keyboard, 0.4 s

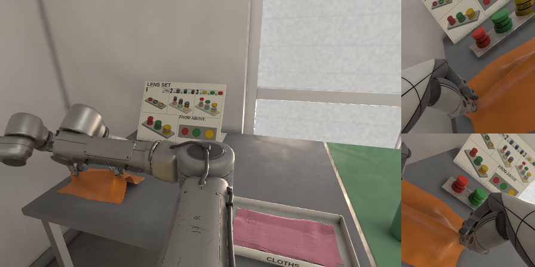R -275 395 631, 0 100 0, 30 0 95, 0, tips 17 43 134, 26 56 135, 6 55 135, -11 46 62. L -447 434 693, 1 100 1, -30 1 -95, 0, tips 17 -42 136, 27 -55 136, 6 -56 136, -11 -43 66. Base. Camera 1338, -1 40 92, 100 2 0

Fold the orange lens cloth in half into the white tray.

L> a1 r20 s3 ring 0 -1 -3
